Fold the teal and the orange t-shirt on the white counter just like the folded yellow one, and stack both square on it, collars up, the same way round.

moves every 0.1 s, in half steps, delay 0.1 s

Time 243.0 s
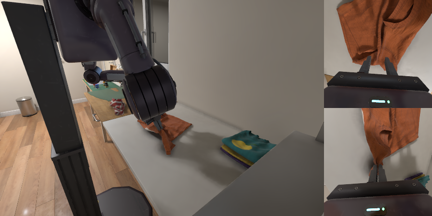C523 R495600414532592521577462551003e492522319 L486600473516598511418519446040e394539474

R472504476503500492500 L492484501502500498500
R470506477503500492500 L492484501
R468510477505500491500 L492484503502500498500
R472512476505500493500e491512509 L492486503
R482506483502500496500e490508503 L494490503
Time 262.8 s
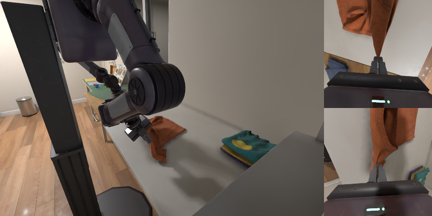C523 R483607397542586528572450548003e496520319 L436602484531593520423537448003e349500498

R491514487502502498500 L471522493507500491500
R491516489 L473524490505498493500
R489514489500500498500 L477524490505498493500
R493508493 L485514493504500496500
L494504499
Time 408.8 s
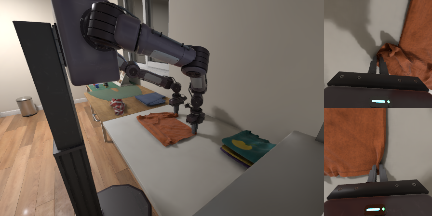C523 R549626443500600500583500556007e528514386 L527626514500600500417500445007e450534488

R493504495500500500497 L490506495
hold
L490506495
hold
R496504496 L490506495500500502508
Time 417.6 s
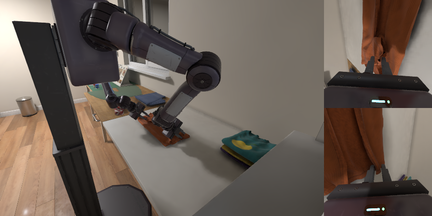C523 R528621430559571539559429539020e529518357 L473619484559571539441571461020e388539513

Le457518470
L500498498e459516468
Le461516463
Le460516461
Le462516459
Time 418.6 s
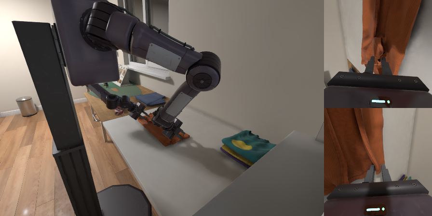C523 R528621430559571539559429539020e529518357 L473619484559571539441571461020e367548492

R481496488e497504492 L479494488500500500500e478496480
R473492484498498502500 L470492483498502502500e482490496
R470490481497498506500 L468490481497500506500e482490502
R474486484495500509500 L473488484495500509500
R481482488495502510500 L479484490493500511500
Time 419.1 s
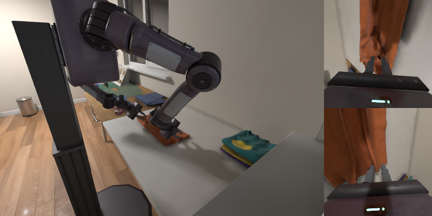C523 R523619427557573538560431541020e529517355 L467617481557573538439569460020e361547486

R485478491493500511500 L484478495491500513500
R487474493491500511500 L484470497491500513500
R488470495491500513500 L484466499491500513500
R488466495491500513500 L486466501491500513500
R488468495491500513500 L488470505489500515500
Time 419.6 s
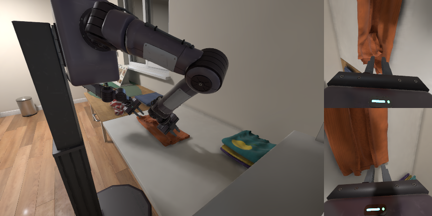C523 R519613425549581533567441545020e527516343 L463611479548582532432558455020e358543490

R485472493489500515500 L493474507487500517500
R483472493488500519500e489518493 L497474510487500517500
R483472491486500519500 L497474512487500517500
R483472491486498519500 L496476518488500519500
R481474490486500519500 L496478522488500519500
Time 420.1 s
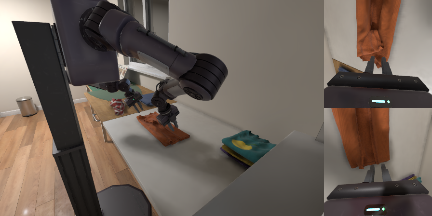C523 R516605424535590524575457550020e523519338 L461603482535591522424541450020e353543482

R481474490486500521500 L498478524490500519500
R481474492486500521500 L502480528490500519500
R486478495487500515500e517488533 L506484524489500515500
hold
hold
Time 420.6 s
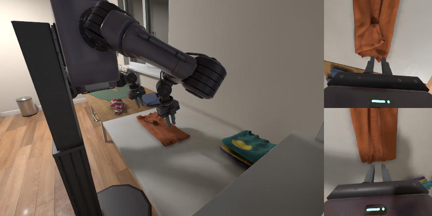C523 R511598421518597513581478554020e526519345 L462598488518598512418522446020e369556448

hold
R494498499 L496498498
hold
hold
R500500500 L500500502
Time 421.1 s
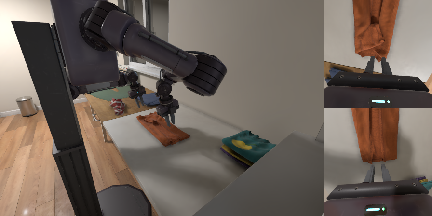C523 R511598421518598512581478554020e526519346 L461598489518598511418521446020e369556448

hold
hold
hold
R487514491496500504497e504496502 L508500503498500502540
R480528482495500509500e504490504 L519502508496500504540
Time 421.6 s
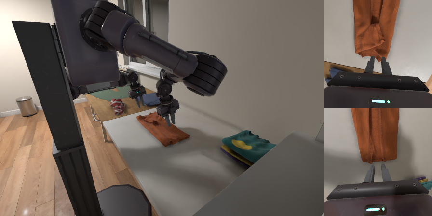C523 R511598421518598512581479554020e526519346 L462598489517598511418521446020e369556448

R480534480493500509500 L521504512497500506540
R480536482493500509500 L521504512497500506540
R478536482495500509497 L521502510496500504540
R483536485495500509497 L519500510496500504540
R487536487495500509500 L519502508497500506540
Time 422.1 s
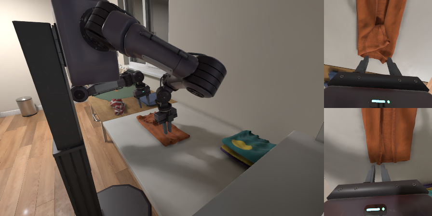C523 R506608416509599506583489555014e526519346 L468599492512599508417514445060e380560450

R489536491495500509497 L521502510497500506540
R491538493 L521502512496500504540
R494540497498500502497 L519502510496500504529
R496540496500500500500 L519502508497500506500
R496536498502500500497 L517502509496500504500
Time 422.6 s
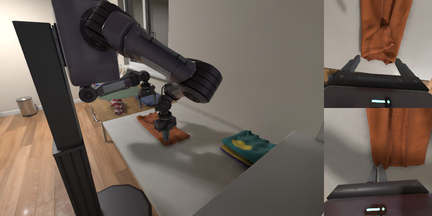C523 R504619414504600502583496555005e524523346 L474600495506600504417508445105e390562453

R498522498 L510502505498500502500
L502500502
hold
hold
hold
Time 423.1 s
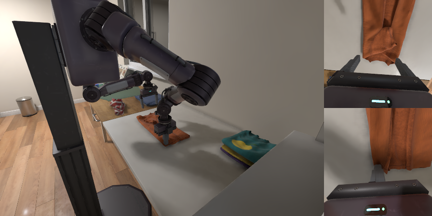C523 R504623414504600503583495555000e523525346 L476600496504600503417505445105e395563454

hold
R498498502
hold
R498498502
hold
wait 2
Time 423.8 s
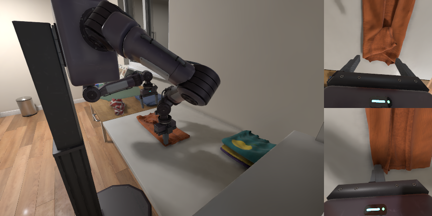C523 R504623414504600503583495555000e523525346 L476600496505600503417505445105e394563454

hold
R498502500
R498504500
R498504498
R498504498
R500504500
R498504500
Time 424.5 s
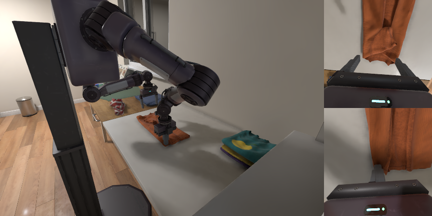C523 R504624414504600503583495555000e523525346 L476600496505600503417505445105e394563454

R498504500
R498504500
R498504500
hold
hold
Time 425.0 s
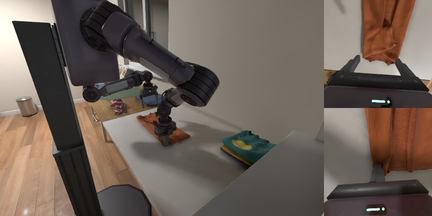C523 R504626414504600503583495555000e523526347 L476600496505600503417505445105e394563454

R500500500500500500540
R507500505500500500540
R515500511500500498540
R519500514500500498540
R517500513500500500540
R513500509500500500539
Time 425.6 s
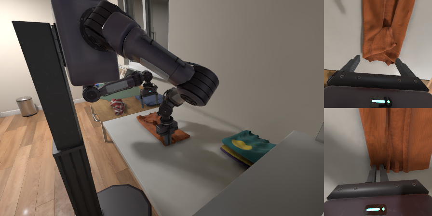C523 R507626416505600503583495555017e523526348 L476600496505600503417505445105e394563454

R509500507500500500500
hold
hold
hold
hold
R500500500494500505500
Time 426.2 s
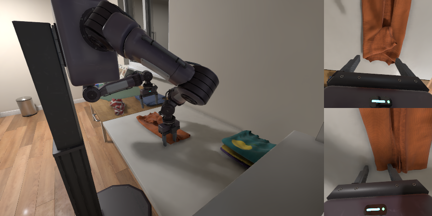C523 R509626418504600503583495555056e523526349 L476600496505600503417505445105e394563454

R500498500491500511500
R498496500491500513500
R498498498491500513500
hold
hold
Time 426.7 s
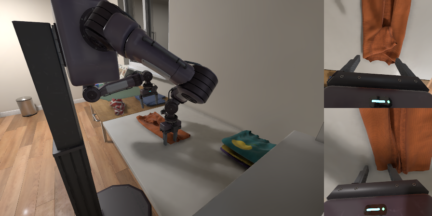C523 R509625418496600497583505555056e524526353 L476600496505600503417505445105e394563454

R498502498498500502500
hold
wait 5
R496504498
hold
hold
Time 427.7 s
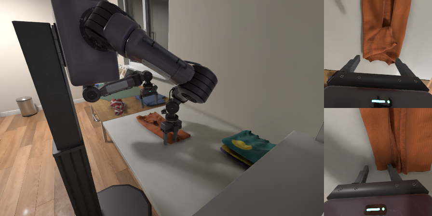C523 R509625418495600496583507555056e524526354 L476600496505600503417505445105e394563454

R498504498
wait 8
R496502498
R494502497
R491504495
R489504493
R487502491
R485502489
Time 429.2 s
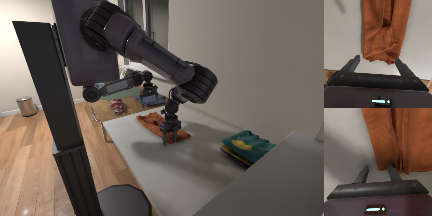C523 R508625417494600496583507555056e524526353 L476600496505600503417505445105e394563454

R483502487
R481502488
R481502488
R481502490
R483502489
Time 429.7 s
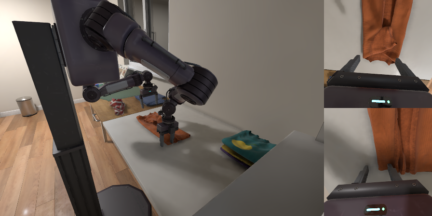C523 R504625415494600496583507555056e523527351 L476600496505600503417505445105e394563454

R485502489
R487502491
R491502493
R493502495
hold
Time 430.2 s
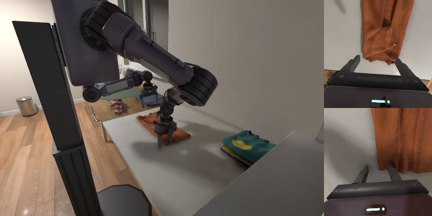C523 R502625413495600496583507555056e523527350 L476600496505600503417505445105e394563454

hold
R496474496500500500524 L506500499
R496448496 L514500499
R498444498 L516500501
R500454498500500498500 L514502501
R506466499e514476501 L514504499
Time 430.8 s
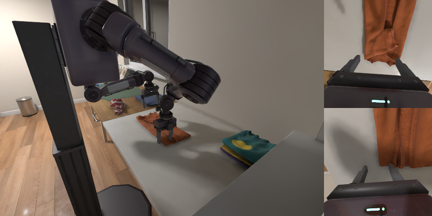C523 R501617412495600496583506555070e524524348 L479600496504600503417505445105e397563456

R512472503e519468506 L516502499498500500500
R521476506500500500500e519466510 L516502501
R529478509e517470511 L516502501
R537480513e515474509 L516502499500500500500
R543482514e513474513 L514500499
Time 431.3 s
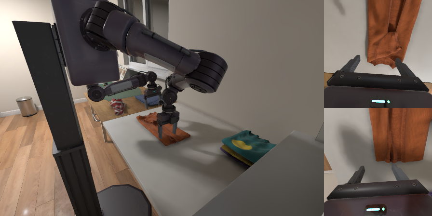C523 R506609414496600497583505555080e528517349 L484602496504600502417504445105e401563458

R552484517502500498500e515466515 L514500499
R560486521 L516502499500498500500
R566488524 L516502499
R573490526 L514502501
R579494527 L514502501
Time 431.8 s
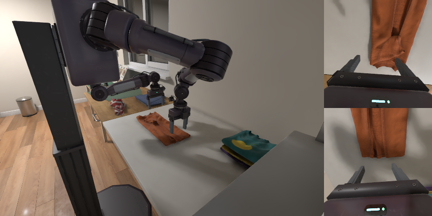C523 R522606419496600498583504555080e531510352 L489602496503600502417504444105e404563460

R577496527 L514502499498500502500
R548496518 L508500499
L500500500500500500500
hold
hold
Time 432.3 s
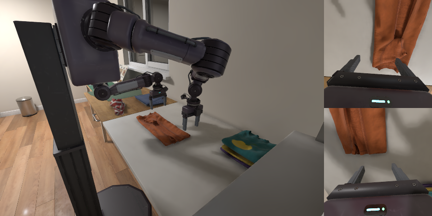C523 R538605424496600497583505555080e532509358 L492603496502600502417503444105e407562461

hold
hold
hold
R498500500
L496498500
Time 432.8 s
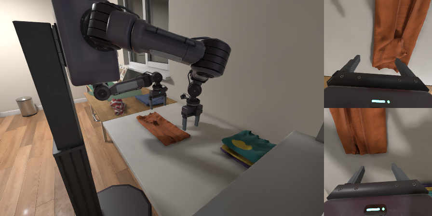C523 R538605424496600498583504555080e532509358 L492603496503600502417503444105e407562461

hold
hold
L498500500
B496502500
B486508500
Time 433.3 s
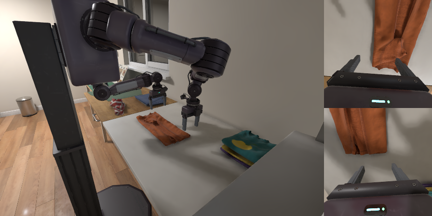C523 R537605424496600498583504555080e532509358 L492603496503600502417503444105e407562461

B472517500
B462523500
B457525501
B460523501
B470518500
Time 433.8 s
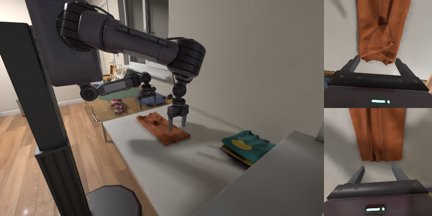C523 R516604423497600498583504556080e515509356 L470602495503600502417503444105e389562459

B485509500
R512508501
hold
hold
hold
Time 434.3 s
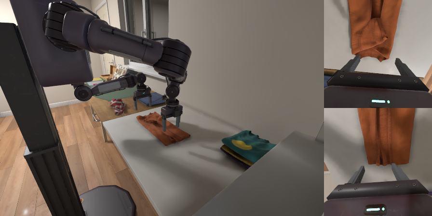C523 R511606423496600497583505555080e505509357 L466603495502600502417503444105e380562460

hold
hold
hold
hold
hold
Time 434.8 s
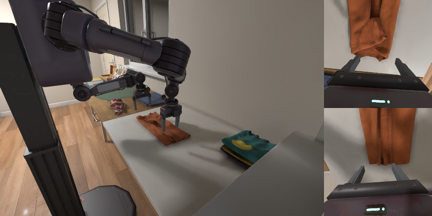C523 R510605422497600498583504556080e505509356 L464603494503600502417503444105e380562459

R502500500 L502500500
R516504505 L514508499500500500500
R535510513 L530516499498500502500
R541516514 L536522501
R537522513 L534526501498502502500
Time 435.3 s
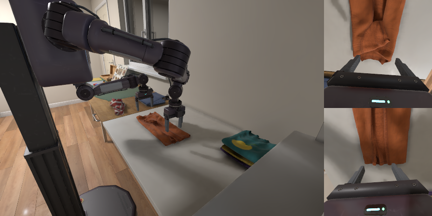C523 R516607424496600498583504556080e505509359 L469605494501600501417502444105e383562461

R523524508502500498500 L522528500
R512524503 L512528499498500500500
R504530500 L506532497
R500536500 L502536500500500500500
R500542500 L500540502
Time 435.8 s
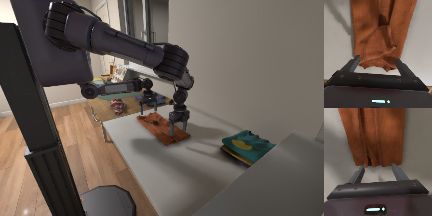C523 R521615425497600498583504556080e505512363 L474614494500600500417500444105e389561463

R500542502 L500538502
R498526500 L498524500
hold
hold
hold
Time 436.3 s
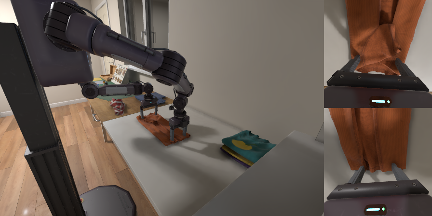C523 R522622426497600498583503556080e503516366 L475621494500600500417500445105e389560464

hold
hold
hold
hold
R496496500 L498498500
hold
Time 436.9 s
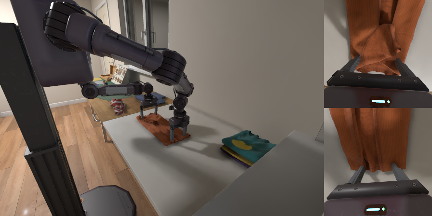C523 R521622426497600498583503556080e503516366 L475621494500600500417500445105e389560464

hold
hold
R498500500 L498502500
R498502500 L498504500
R498504498 L498506500
R498504498 L498506500
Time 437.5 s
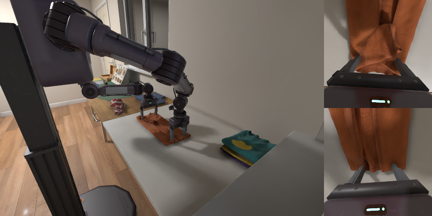C523 R522622426497600498583503556080e503516366 L475622494500600500417500445105e389560464

R496504500 L498506500
R496504500 L498506500
R498504500 L496506498
R498504498 L496506498
R498504498 L498506500
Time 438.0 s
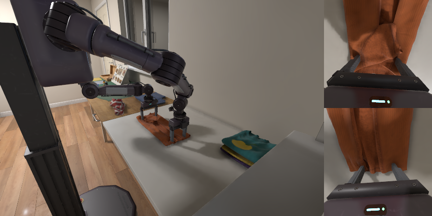C523 R521624426497600498583503556080e503517366 L475624494500600500417500445105e389560465

R498504500 L498506500
L498504500
L498504500
R498502500 L498506500
L498506500
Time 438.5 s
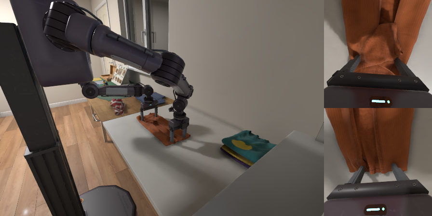C523 R521625426497600498583503555080e503517367 L475625494500600500417500445105e389560465

L498506500
R498502500
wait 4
R500502502498498500505 L494506499500498500500
R505502506498492500500 L487506493500492500500
R509502509500488500500 L483504489500488500500
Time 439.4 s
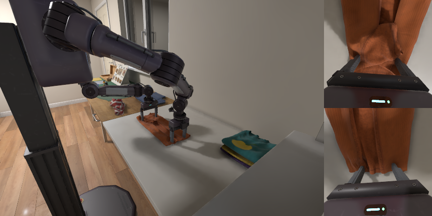C523 R522625426497600498583503556080e502517367 L475625494500600500417500444105e389560465

R513502511500488500500 L479504488500488500500
R513500513500486500500 L477504486500486500500
R514502517500484500500 L476504484498484502500
R514502519500482500500 L476504484498482502500
R512502519498482500500 L474504482500482500500
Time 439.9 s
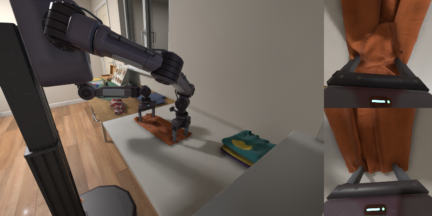C523 R525625429498600498575503566085e502517373 L470625491500600500425500434105e385561463

R512502521498482500500 L472504480500480500500
R510502523500480500500 L470506479500480500500
R510502523500478502500 L470506477500480502500
R508502525500478502500 L470504475500478502500
R508504527500478500500 L471504472500476500500
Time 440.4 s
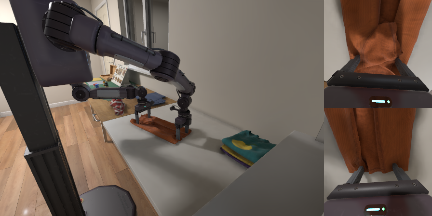C523 R529625435498600497562503578085e501516382 L464625486500600500438500422104e377563460

R506504528500476500500 L471506470500476500500
R502502528498476500500 L469506469498478500500
R501502530498476500500 L469504469498478500500
R499502530500474500500 L471504466500476502500
R497502530500474500500 L471506464500474502500
